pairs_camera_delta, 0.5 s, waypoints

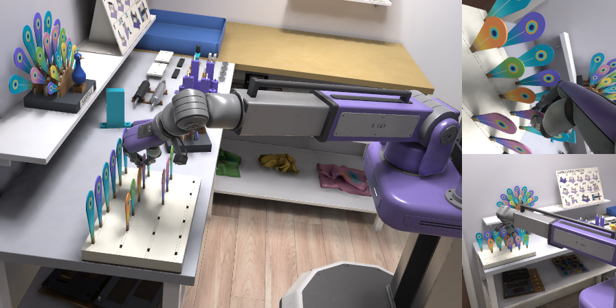R -202 16 1146, -5 48 88, -100 -4 -3, 2, tips 15 39 122, 24 57 122, 6 56 123, -9 32 78, -18 32 70. Base. Camera 698, 11 -85 -51

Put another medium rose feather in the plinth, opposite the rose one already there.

position x=+0 y=+1 z=+0 rotation rx=-0.6 ry=+0.3 rz=+0.3 grip=-2 thumb thumb_x=+0 thumb_y=+1 thumb_z=-2 index index_x=-1 index_y=-2 index_z=+0 middle middle_x=+0 middle_y=-2 middle_z=-1 ring ring_x=+0 ring_y=+0 ring_z=-1 little little_x=+0 little_y=+0 little_z=+1 | base forward=+0 left=+0 turn_left=+0.0
